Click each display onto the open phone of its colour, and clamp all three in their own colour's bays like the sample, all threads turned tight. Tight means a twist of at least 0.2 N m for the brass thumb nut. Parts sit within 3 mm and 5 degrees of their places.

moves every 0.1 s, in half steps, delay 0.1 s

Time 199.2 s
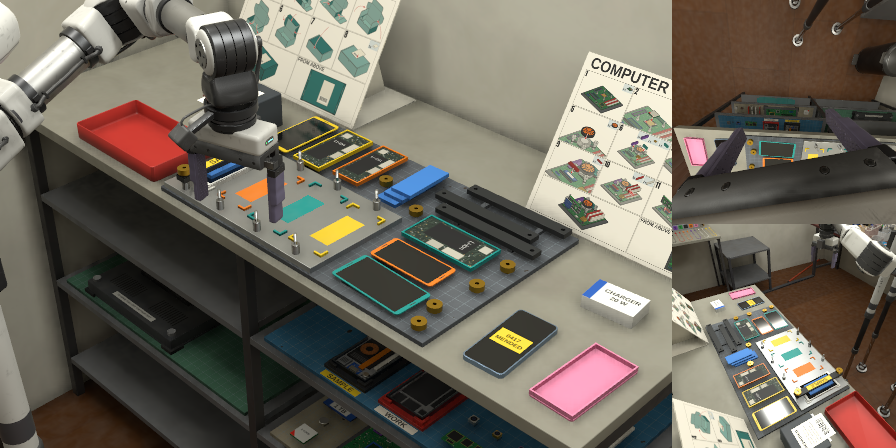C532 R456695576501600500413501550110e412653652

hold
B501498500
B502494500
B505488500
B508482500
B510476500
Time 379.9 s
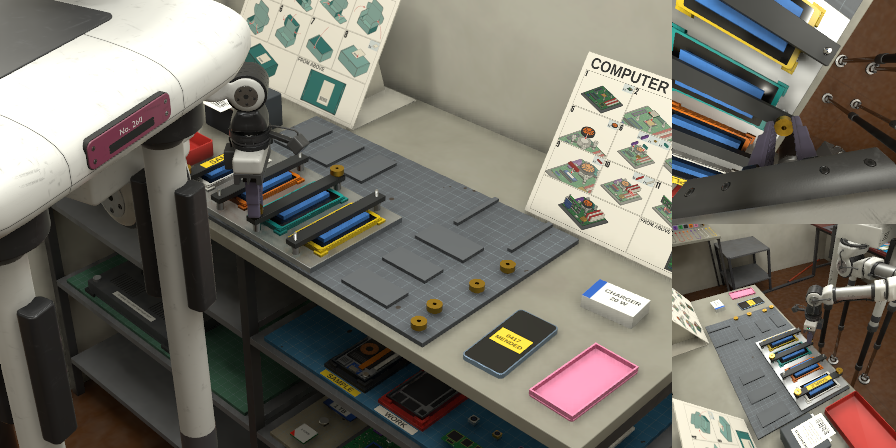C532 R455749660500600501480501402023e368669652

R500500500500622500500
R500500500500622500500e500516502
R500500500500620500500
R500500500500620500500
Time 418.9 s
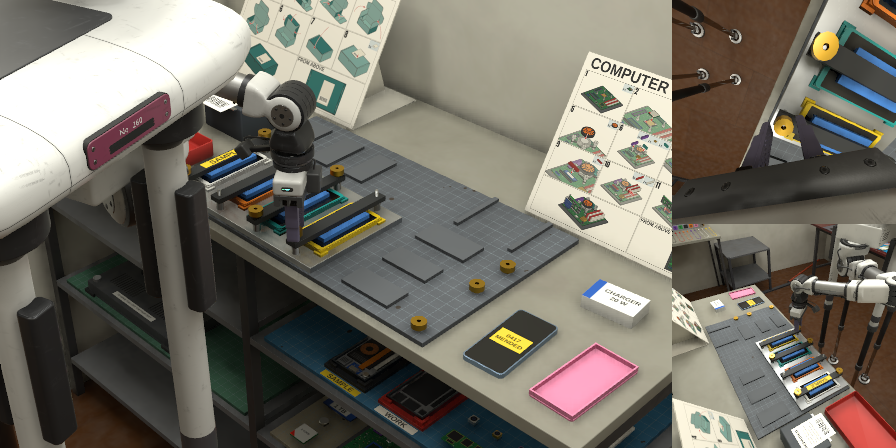C532 R473748642500600501515499599033e388673665

R500500500500454500500
R500500500500410500500
R500500500500384500500
R500500500500380500500e500498500
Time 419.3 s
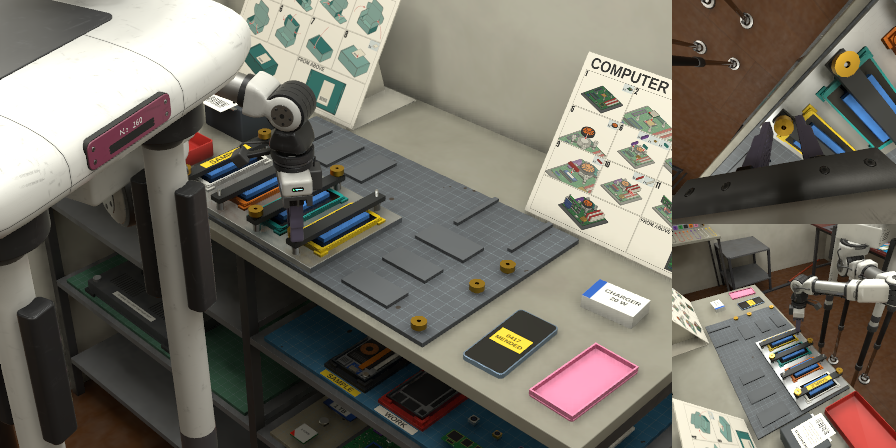C532 R473749642500600501475499597032e388672665

R500500500500380500500
R500500500500380500500
R500500500500380500500
R500500500500380500500
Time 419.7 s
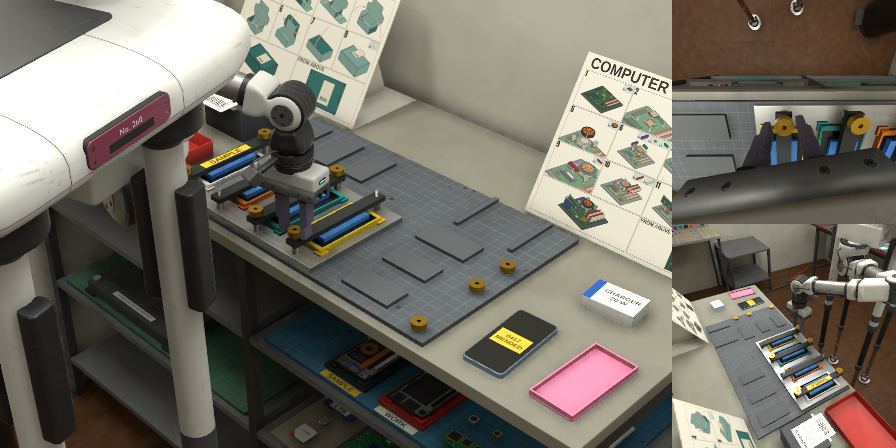C532 R473748641500600501411500546032e388671665

R500500500500380500500
R500500500500378500500
R500500500500378500500e500494498
R500500500500380500500
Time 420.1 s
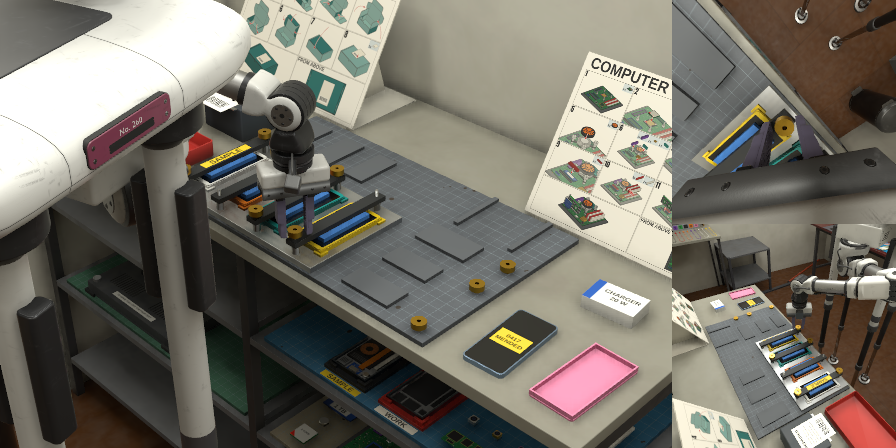C532 R473748641500600501406500465032e388669664

R500500500500380500500
R500500500502380500500
R500500500502380500500
R500500500500380498500e499494498
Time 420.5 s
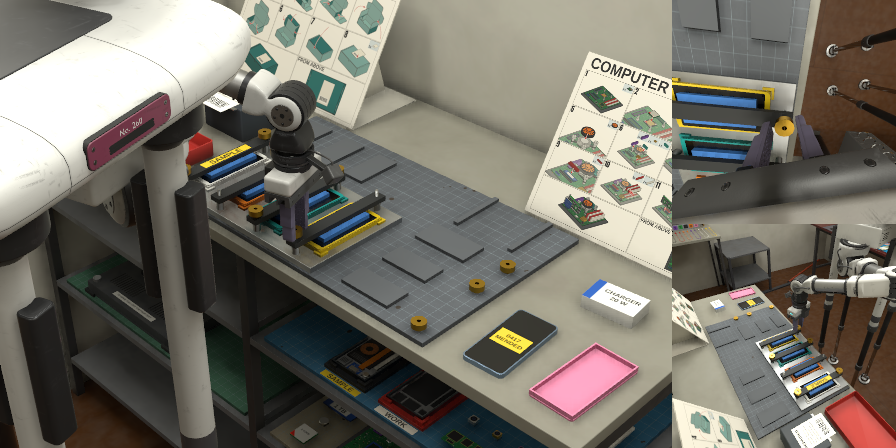C532 R473749641500600501473501404032e389666664

R500500500500380498500
R498500500500380500500
R500500500500380500500
R500500500500378500500
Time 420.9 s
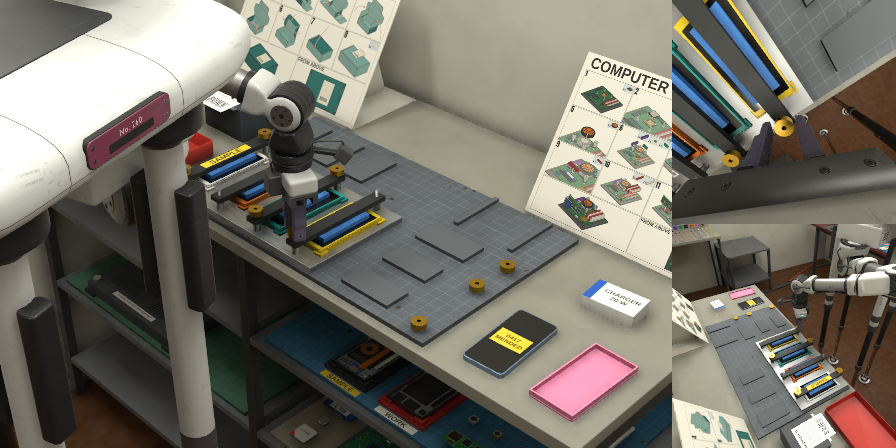C532 R473748641500600501544501410032e389665664

R500500500500378500500
R500500500500380500500
R500500500500380500500e500492498
R500500500500380500500
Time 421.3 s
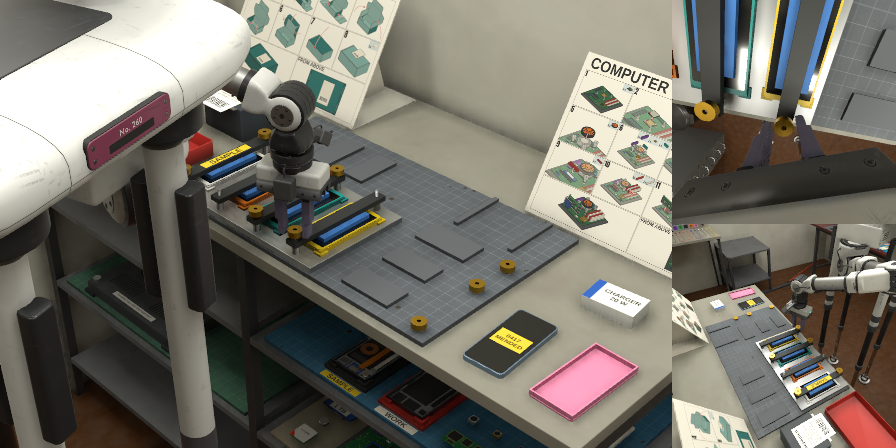C532 R473749641500600501599500483032e390661663

R500500500500380500500e493522504
R500500500500380500500e492528506
R500500500500380500500
R500500502502388500500
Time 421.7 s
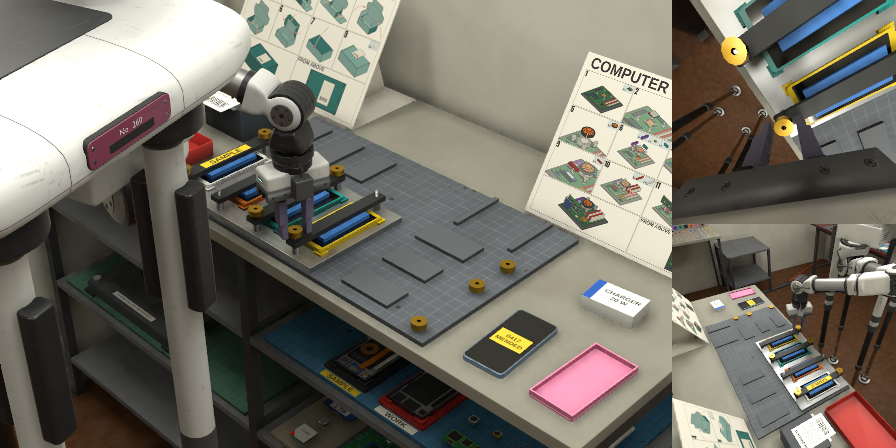C532 R473748641500600500584500554032e389664663

R500500500502426500500
R500500500500468500500
hold
R500500500500500500481
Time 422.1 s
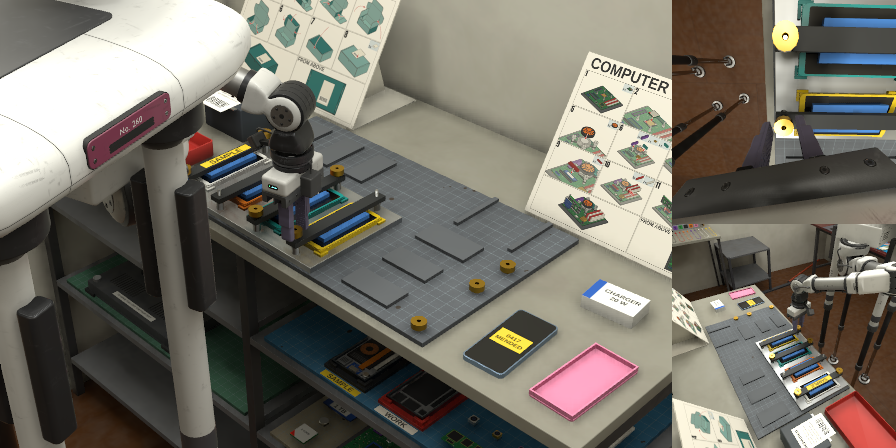C532 R473748642500600501554499584032e390662663

hold
hold
hold
hold
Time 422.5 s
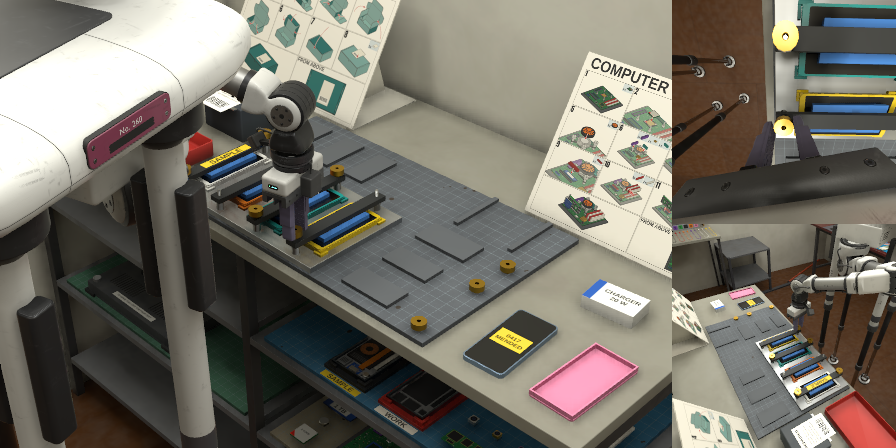C532 R473748641500600501554499584025e390662663

hold
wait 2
R500500500500546500500
R500500500500594500500
R500500500500620500500e493520503
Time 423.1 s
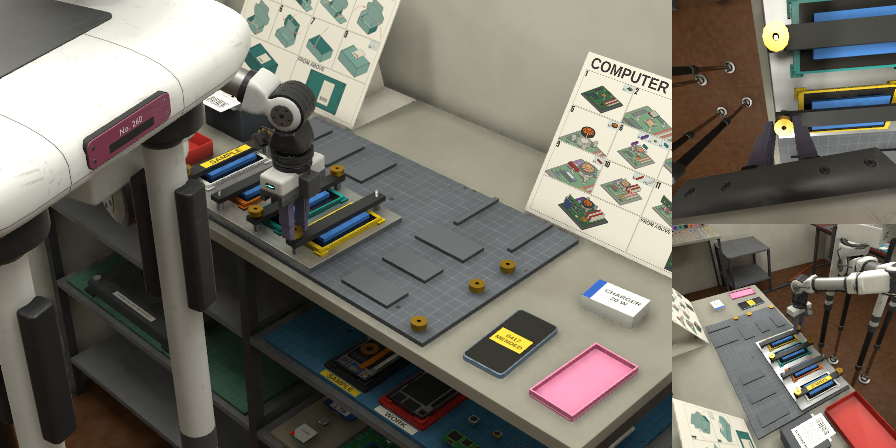C532 R473748641500600501569499572024e390663663

R500500500500620500500
R500500500500620500500
R500500500500620500500
R500500500500620500500
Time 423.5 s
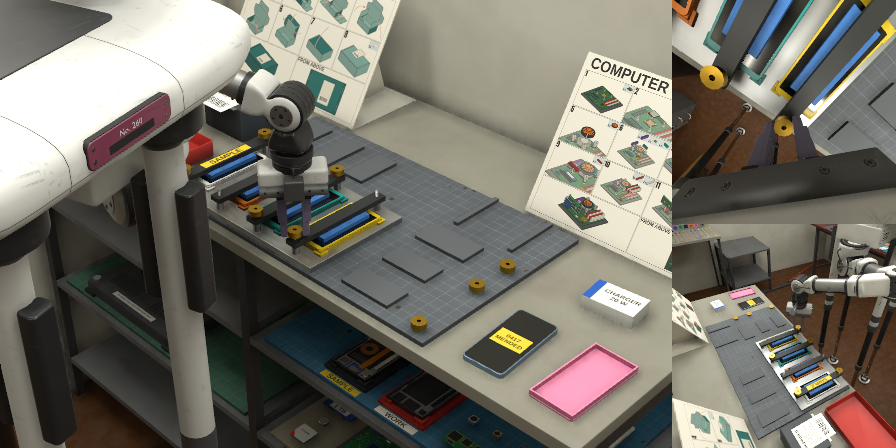C532 R473748641500600501600500497024e389666664

R500500500500620500500
R500500500500620500500
R500500500500622502500
R500500500500622502500
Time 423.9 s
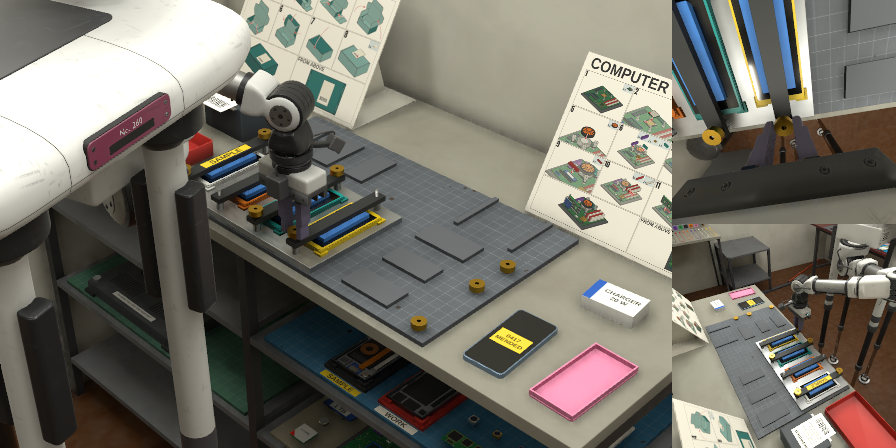C532 R473749641501600501565500424024e388668664

R500500500500620500500
R500500500500620500500
R500500500500620500500
R502500500500620500500
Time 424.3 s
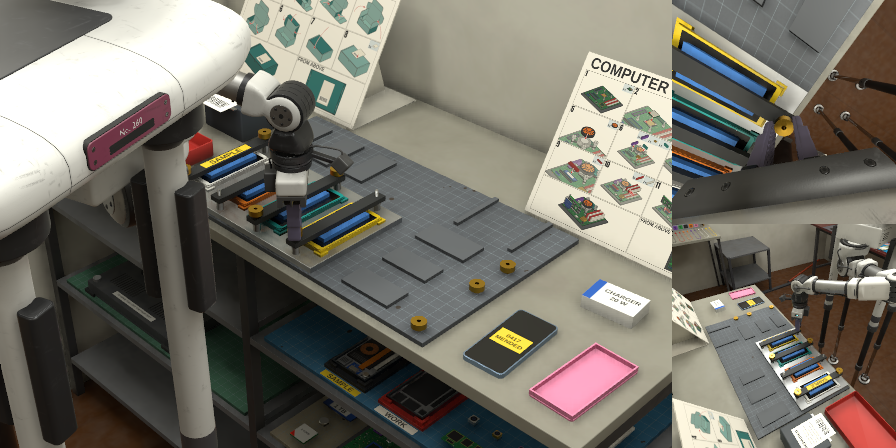C532 R473749641500600501487501401024e388670664

R502500500500620500500
R500500500500622500500
R500500500500622500500
R500500500500620500500
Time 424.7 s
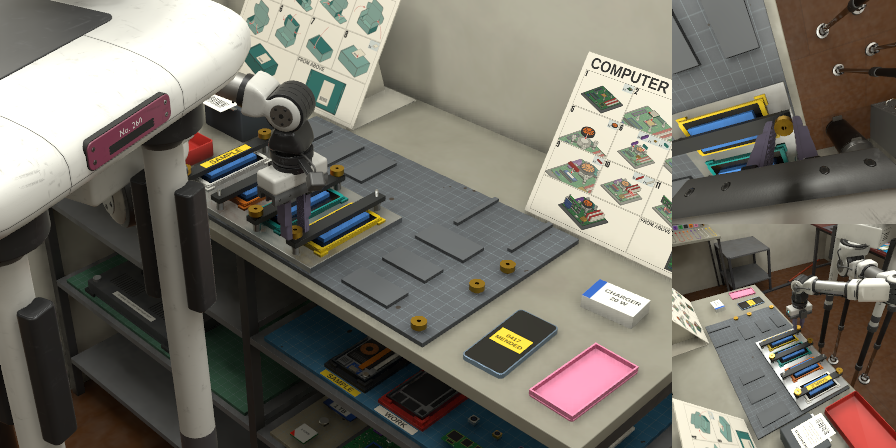C532 R473749642500600501417501444024e388671665

R500500500500620500500
R500500500500620500500
R500500500500620500500
R500500500500620500500
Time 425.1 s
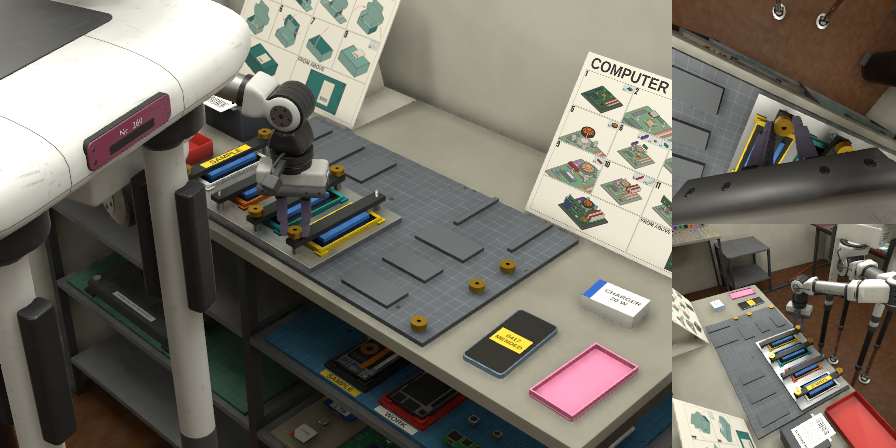C532 R473749642500600501403500524024e387672665

R500500500500622500500
R500500500500622500500
R500500500500620500500
R500500500500620500500
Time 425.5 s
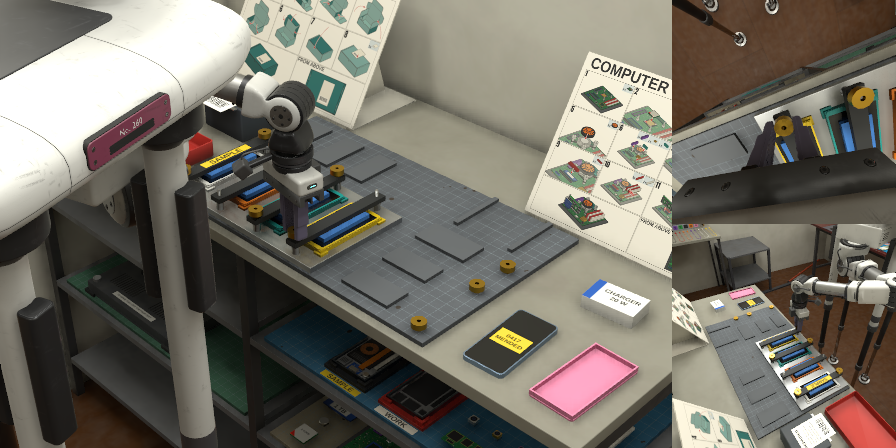C532 R473749642500600501453500588024e387674665

R500500500500612500510
R500500500500574500508
R500500500500532500500
hold
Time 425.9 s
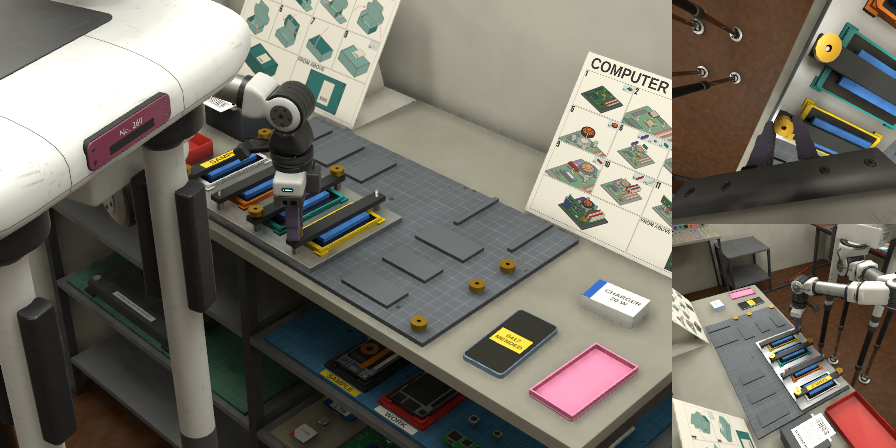C532 R473749641500600501514499599024e387675665

hold
hold
R500500500500492500500e502504500
R500500500500452500500e502504500
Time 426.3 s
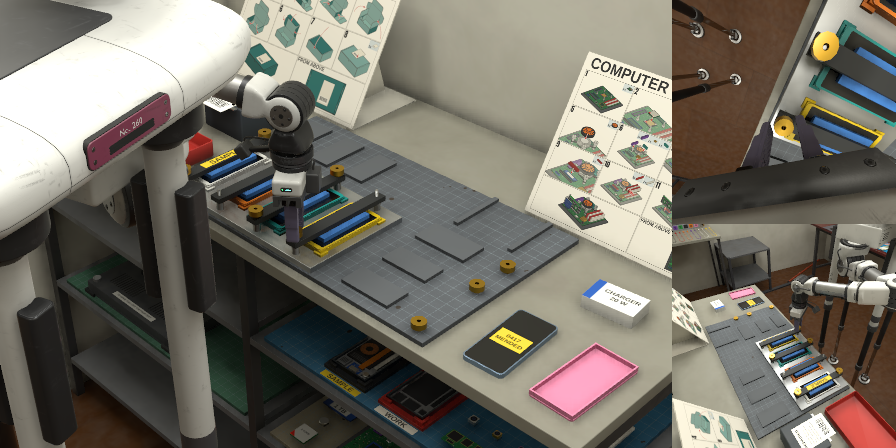C532 R473749642500600501515499599032e387675665

R500500500500410500500
R500500500500386500500
R500500500500380500500
R500500500500380500500
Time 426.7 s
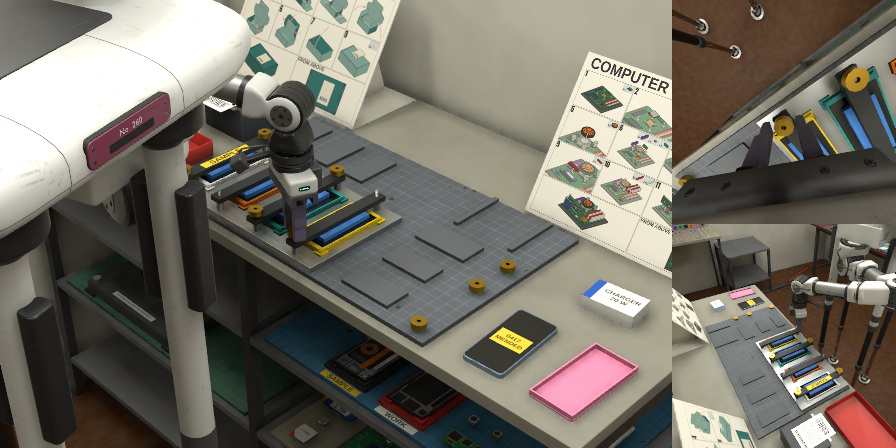C532 R473749642500600501456499590032e387674665

R500500500500380500500e500498500
R500500500500380500500
R500500500500380500500
R500500500500380500500
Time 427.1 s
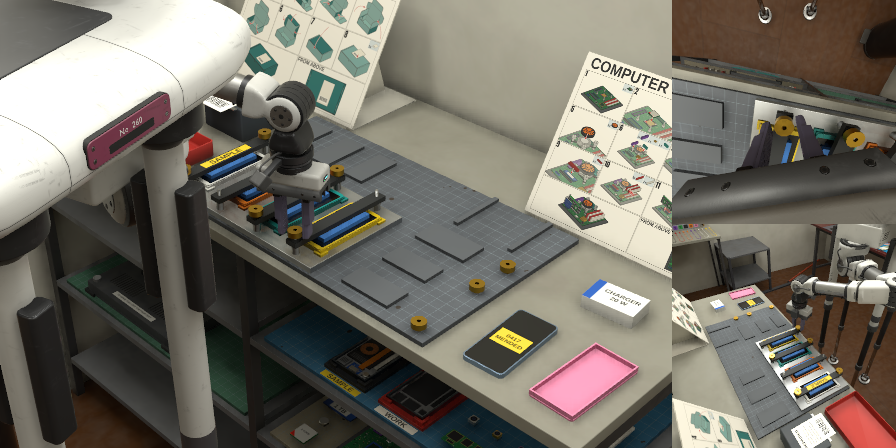C532 R473749642500600501404500527032e387673665

R500500500500380500500
R500500500500380500500
R500500500500378500500e500498500
R500500500500378500500
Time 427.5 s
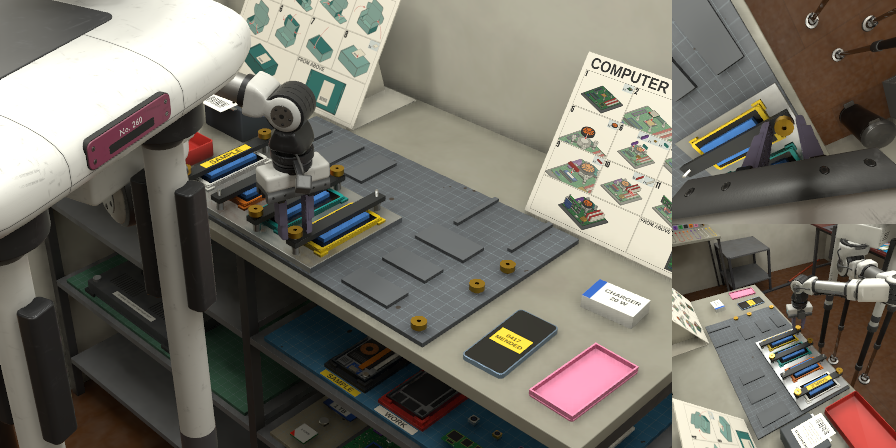C532 R473749642500600501415500447032e388671665

R500500500500380498500
R500500500500380498500
R500500500500380500500
R500500500500380500500
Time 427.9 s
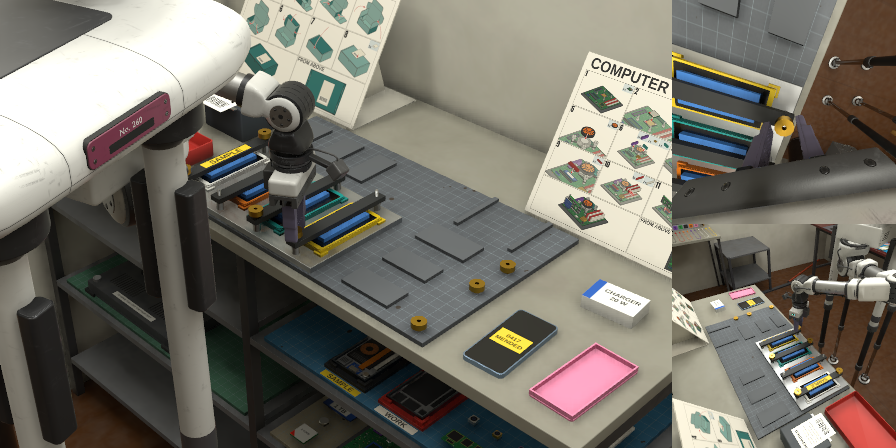C532 R473749642500600501494501400032e388670664

R500500500500380500500
R500500500500380500500e500496500
R500500500500380500500
R500500500500380500500
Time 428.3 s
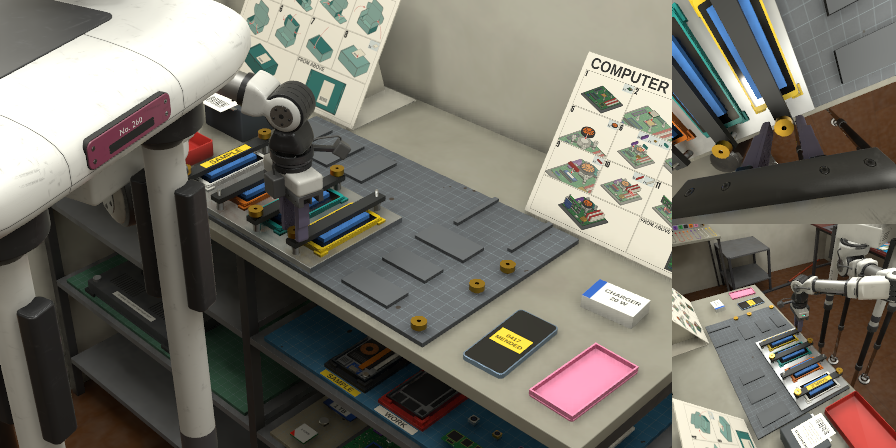C532 R473749641500600501562500421032e388668664

R500500500500380500500
R500500500500380500500
R500500500500380500500
R500500500500380500500e502494499
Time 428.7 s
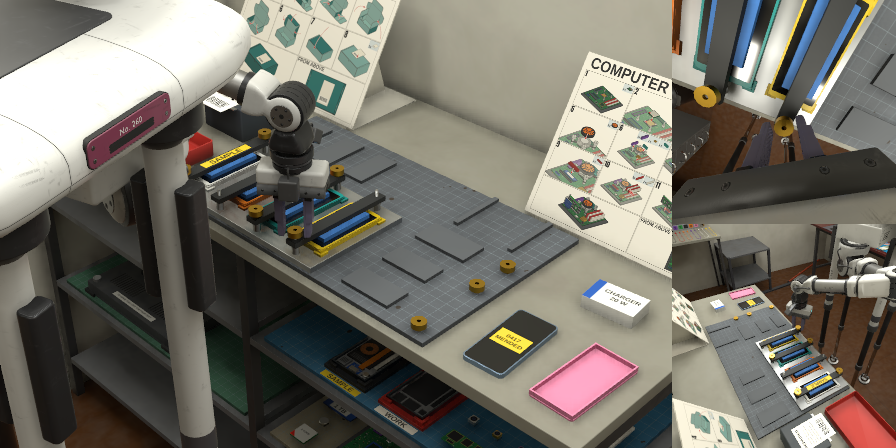C532 R473749641500600501600500493032e389667664

R500500500500380500500
R500500500500378500500
R500500500500386500500
R500500500500426500500
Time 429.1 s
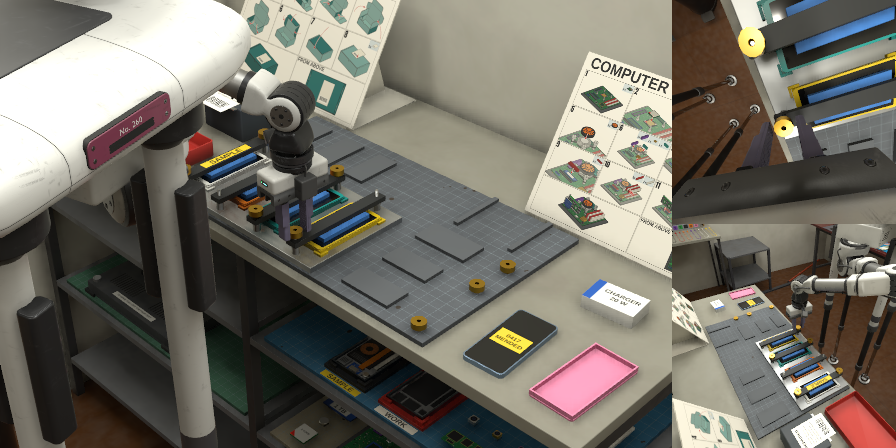C532 R473749642500600501572499570032e389665664

R500500500500470500500
hold
R500500500500500500480
hold
hold
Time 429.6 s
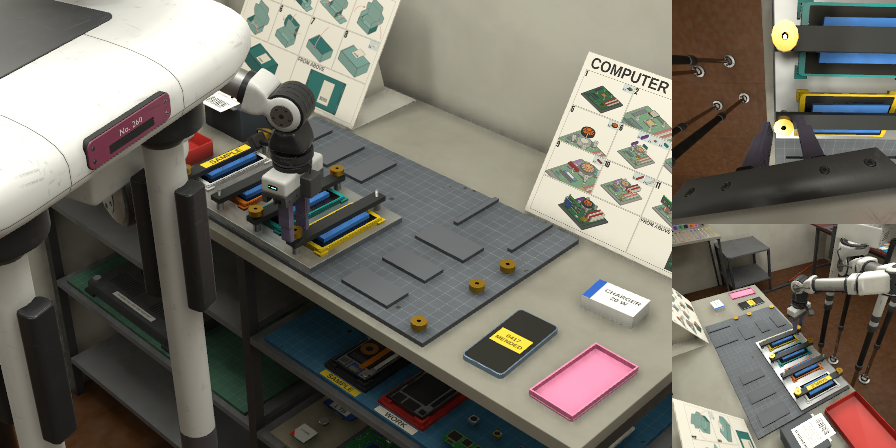C532 R473749641500600501554499584032e390663663

hold
hold
hold
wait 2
R500500500500546500500
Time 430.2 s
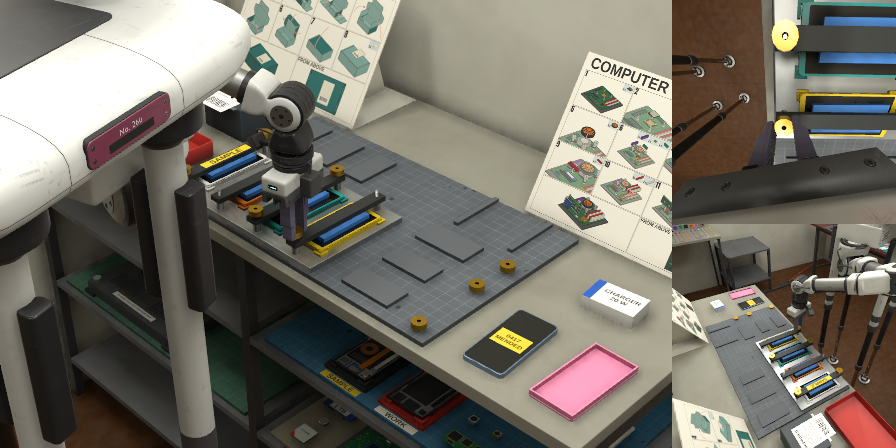C532 R473749641500600501554499584023e389663663

R500500500500594500500
R500500500500618500500
R500500500500620500500
R500500500500620500500e497518503
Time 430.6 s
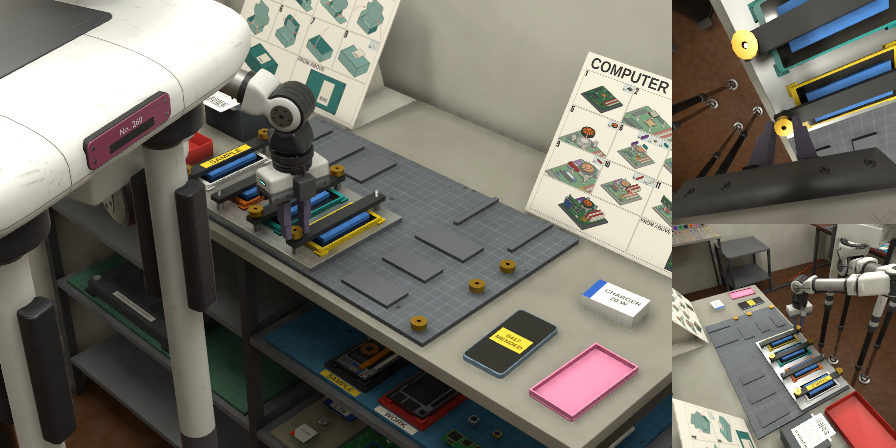C532 R473749641500600501593500538023e389665664

R500500500500620500500
R500500500500620500500
R500500500500622500500
R500500500500622500500
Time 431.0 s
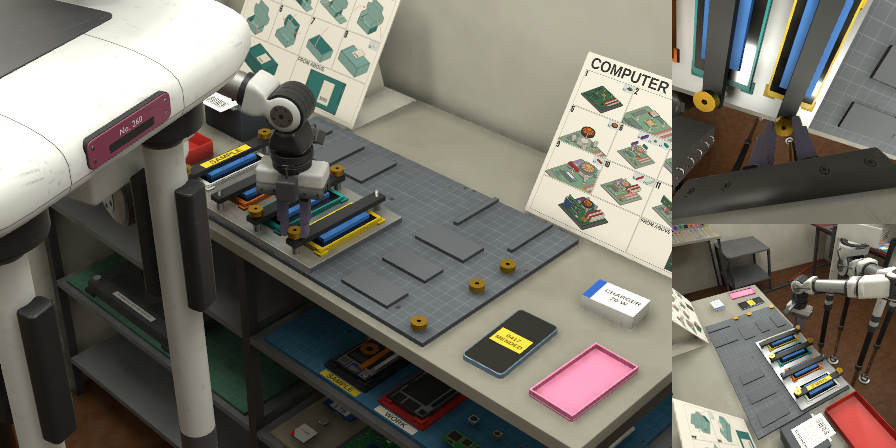C532 R473749641500600501594500466023e389667664

R500500500500620500500
R500500500500620500500
R500500500500620500500
R502500500500620500500
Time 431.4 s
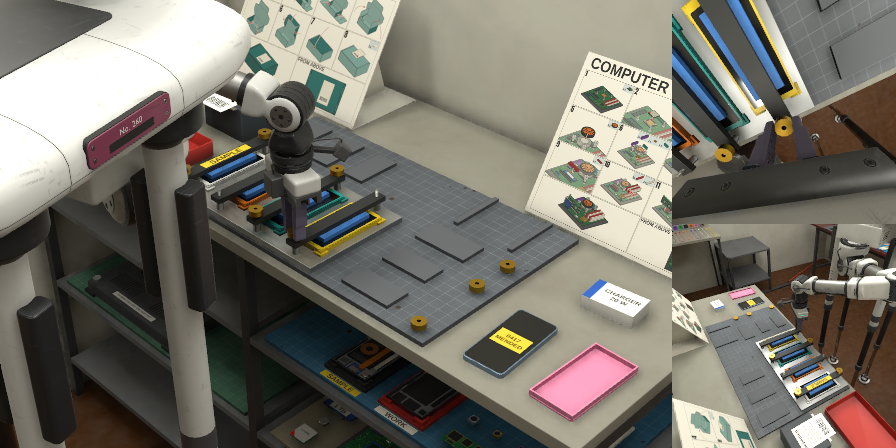C532 R473749641500600501528501404023e388669664

R502500500500620500500
R502500500500622500500
R500500500500622500500e498514501
R500500500500620500500
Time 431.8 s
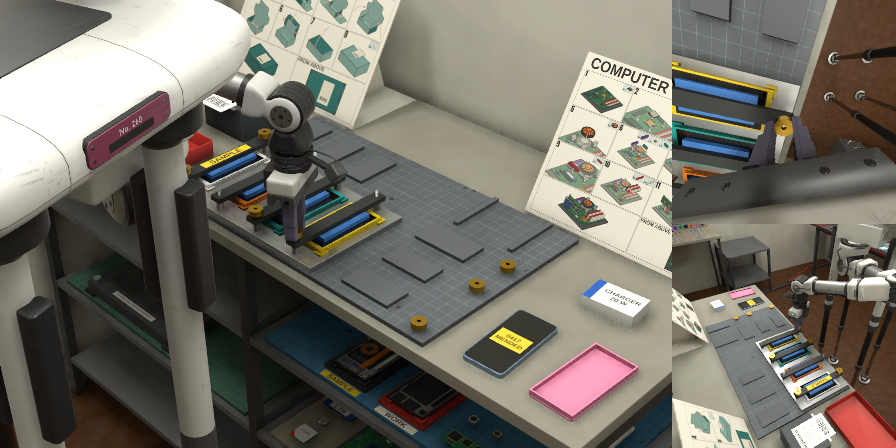C532 R473749642500600501456501410023e388670665

R500500500500620500500
R500500500500620500500
R500500500500620500500
R500500500500620500500
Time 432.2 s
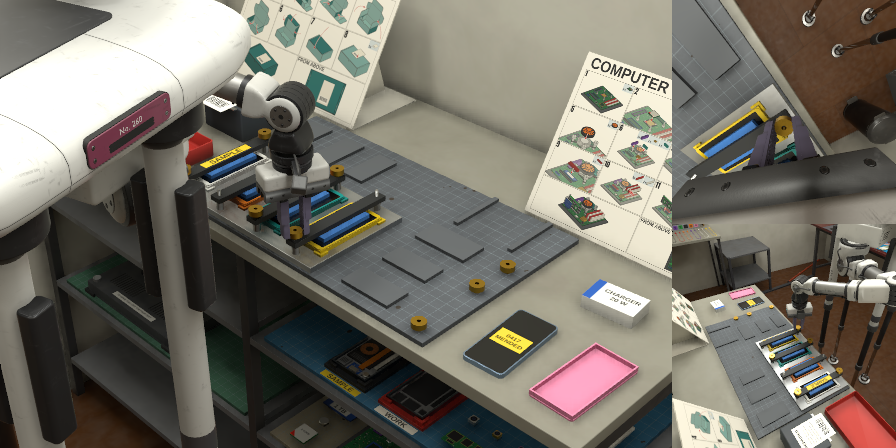C532 R473749642500600501404501472023e387672665

R500500500500620500500
R500500500500622500500
R500500500500622500500
R500500500500620500500
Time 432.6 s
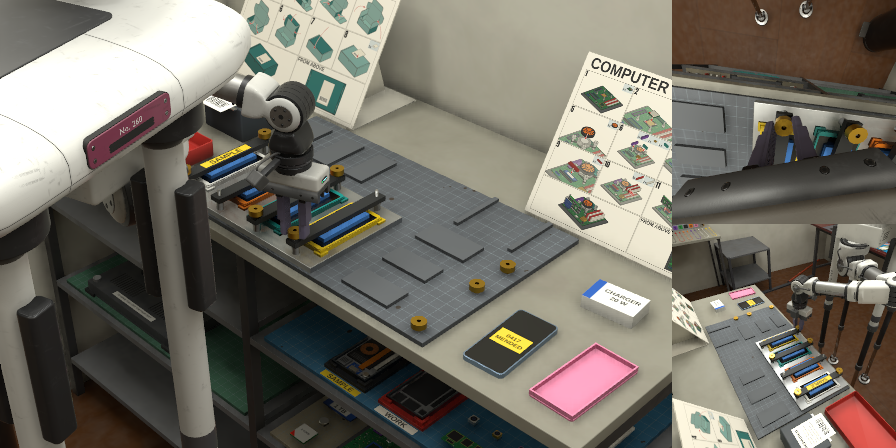C532 R473749642500600501415500553023e387673665

R500500500500620500500
R500500500500620500500e498514501
R500500500500612500510
R500500500500574500509
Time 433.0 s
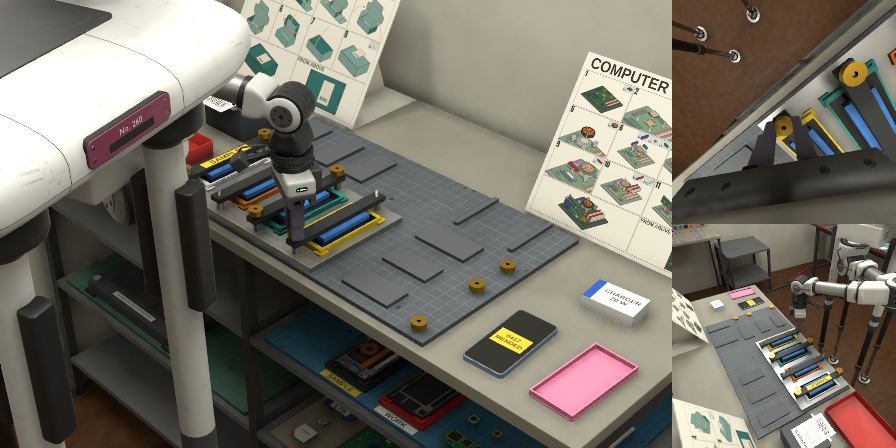C532 R473749641500600501482499598023e387675665

R500500500500532500500
hold
R500500500500492500500
R500500500500452500500
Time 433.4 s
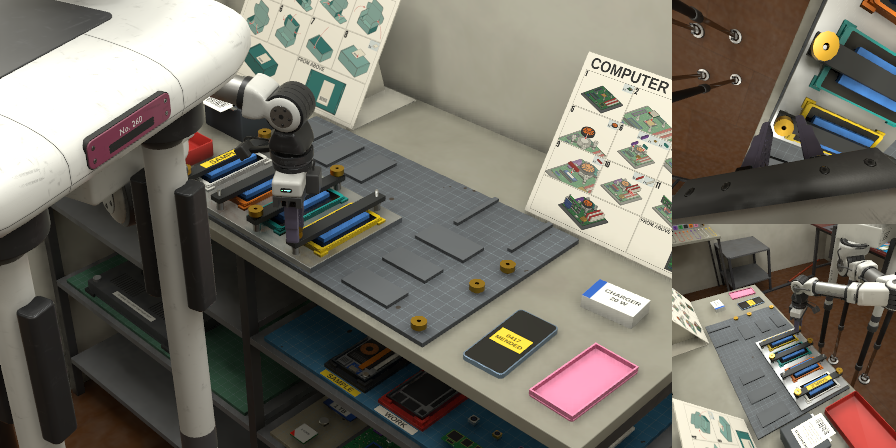C532 R473749642500600501516499599032e387676665

R500500500500410500500
R500500500500386500500
R500500500500380500500
R500500500500380500500
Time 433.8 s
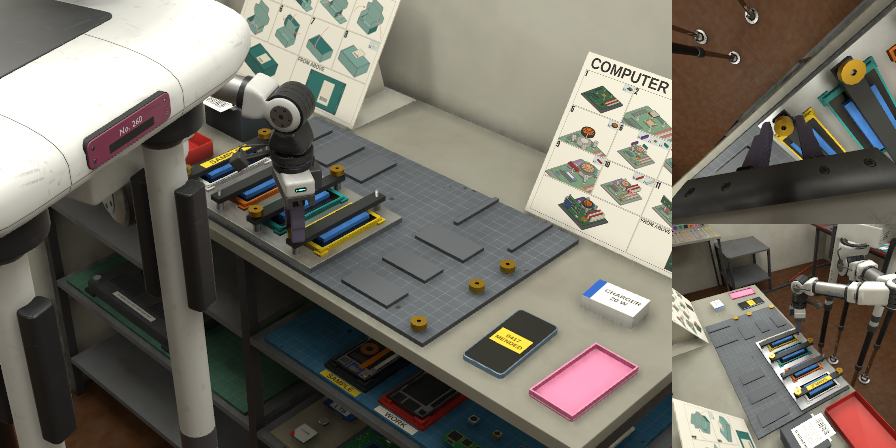C532 R473749642500600501465499594032e387675665

R500500500500380500500
R500500500500380500500
R500500500500380500500e500500500
R500500500500380500500
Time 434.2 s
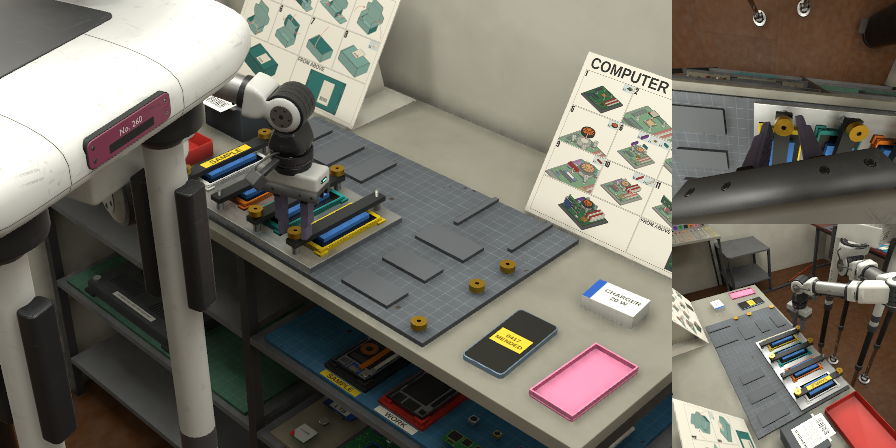C532 R473749642500600501407500537032e387673665

R500500500500378500500
R500500500500378500500
R500500500500380500500
R500500500500380500500
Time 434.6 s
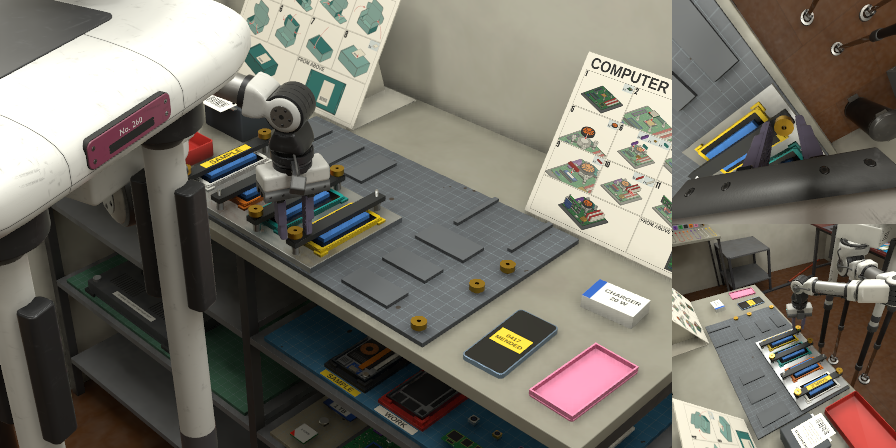C532 R473749642500600501411501455032e388672665

R500500500500380500500
R500500500500380500500e500498500
R500500500500380500500
R500500500500380498500
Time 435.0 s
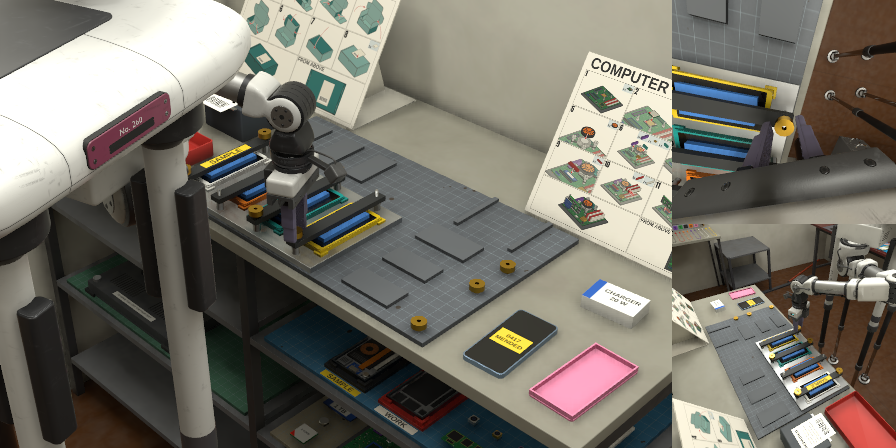C532 R473749642500600501473501404032e388670665

R500500500500380500500
R500500500500380500500
R500500500500380500500
R500500500500380500500e500494498
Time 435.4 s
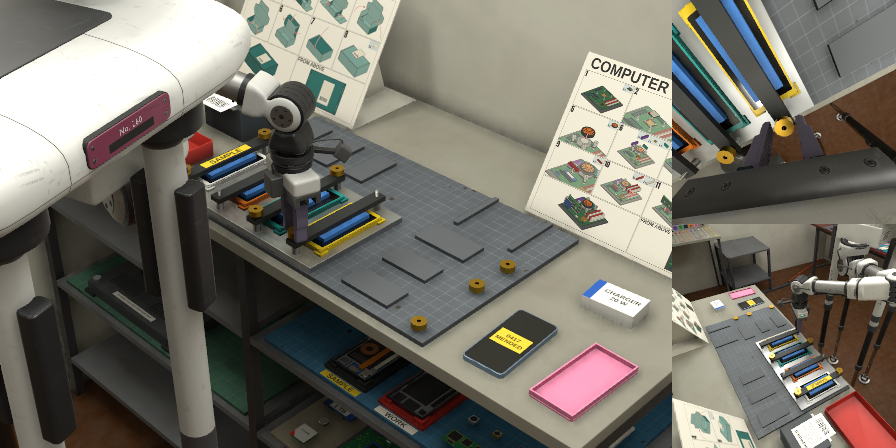C532 R473749642500600501553500415032e388669665

R500500500500378500500
R500500500500378500500
R500500500502380500500
R500500500500380500500e504494499
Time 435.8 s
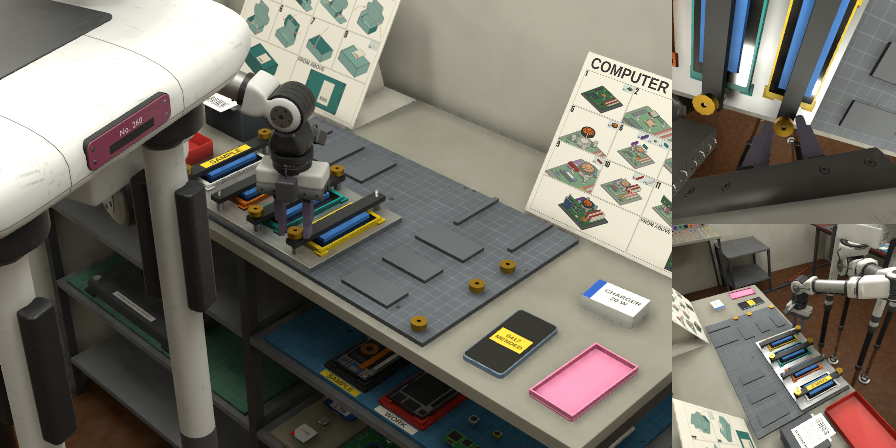C532 R473749642500600501599500484032e389667664

R500500500500380500500
R500500500500380500500
R500500500500388500500
R500500500500426500500
